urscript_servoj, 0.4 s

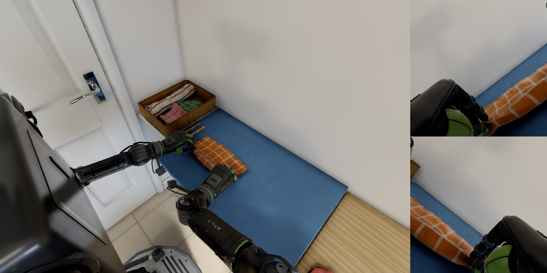R joints 50 20 -106 99 -33 -79 107, 469 13 36, 61 10 -79, 78 13 62, 0, tips 14 38 125, 19 51 126, 5 51 125, -13 47 122, -28 49 109. L joints -15 19 -12 110 -18 -20 34, 465 201 36, 61 -7 -79, -78 8 -62, 0, tips 15 -38 124, 21 -52 126, 4 -51 125, -13 -47 122, -28 -49 109. Torso joints 476. Base. Camera 162 -265 669, 44 54 -72, 75 -66 -4
servoj([0.8666, 0.3482, -1.8487, 1.7300, -0.5714, -1.3757, 1.8622]) # right
rq_move(255) # right
set_thumb([0.014, 0.038, 0.125]) # right
set_index([0.019, 0.051, 0.126]) # right
set_middle([0.005, 0.051, 0.125]) # right
set_ring([-0.013, 0.047, 0.122]) # right
set_little([-0.028, 0.049, 0.109]) # right
servoj([-0.2552, 0.3256, -0.2019, 1.9275, -0.3073, -0.3453, 0.5871]) # left
rq_move(255) # left
set_thumb([0.015, -0.038, 0.124]) # left
set_index([0.021, -0.052, 0.126]) # left
set_middle([0.004, -0.051, 0.125]) # left
set_ring([-0.013, -0.047, 0.122]) # left
set_little([-0.028, -0.049, 0.109]) # left
set_torso([0.476])
set_base([0.000, 0.000, 0.0000])

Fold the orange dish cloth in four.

servoj([0.8516, 0.3473, -1.8536, 1.7293, -0.5864, -1.3833, 1.8663]) # right
set_thumb([0.017, 0.061, 0.115]) # right
set_index([0.019, 0.036, 0.120]) # right
set_middle([0.004, 0.046, 0.123]) # right
set_ring([-0.013, 0.048, 0.122]) # right
set_little([-0.028, 0.050, 0.109]) # right
servoj([-0.2755, 0.3147, -0.1943, 1.9265, -0.3186, -0.3265, 0.5855]) # left
set_thumb([0.018, -0.058, 0.115]) # left
set_index([0.020, -0.040, 0.120]) # left
set_middle([0.005, -0.046, 0.123]) # left
set_little([-0.028, -0.050, 0.109]) # left
set_base([0.000, 0.000, -0.0003])
